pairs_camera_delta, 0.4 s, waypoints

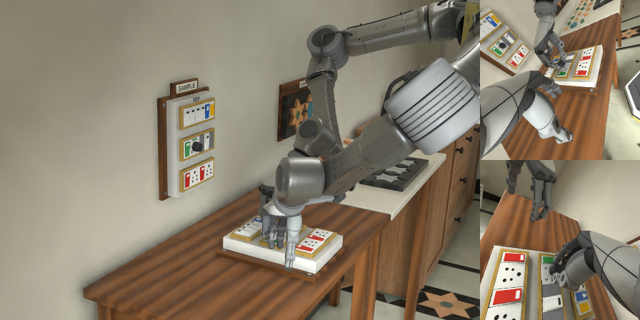R 94 154 1429, -2 96 29, -87 13 -48, 15, tips 16 32 134, 27 65 136, 6 62 134, -11 47 60. L 92 196 1242, -2 96 29, 25 29 -92, 85, tips 10 -1 134, 26 -102 136, 7 -102 136, -11 -44 71. Camera 647, 2 -96 -29

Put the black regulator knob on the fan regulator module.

R: position x=+1 y=+2 z=+2 rotation rx=+0.0 ry=+0.5 rz=+0.1 grip=-15 thumb thumb_x=+3 thumb_y=+29 thumb_z=-11 index index_x=-4 index_y=-17 index_z=-7 middle middle_x=+0 middle_y=-10 middle_z=-5 ring ring_x=+0 ring_y=+0 ring_z=+0 | L: position x=+0 y=+0 z=+0 grip=+1 thumb thumb_x=+0 thumb_y=+1 thumb_z=+0 index index_x=+0 index_y=+0 index_z=+0 middle middle_x=+0 middle_y=+0 middle_z=+0 ring ring_x=+0 ring_y=+0 ring_z=+0
